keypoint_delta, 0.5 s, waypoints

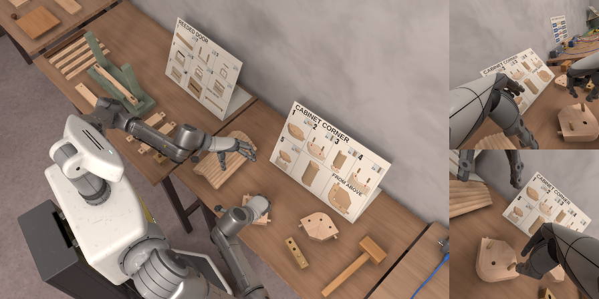R -20 1479 629, 11 99 9, 66 -14 73, 8, tips 16 34 135, 16 69 136, 7 48 75, -11 44 68. L -90 1399 794, 33 92 -21, -93 30 -20, 104, tips 9 10 133, 25 -112 135, 6 -113 135, -11 -113 131. Camera 1572, -9 85 52, 99 10 0

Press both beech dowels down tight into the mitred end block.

R490501490519497522516494512t500500499i500499499m500500504r500500503 L490553395475506587478519489m500500500
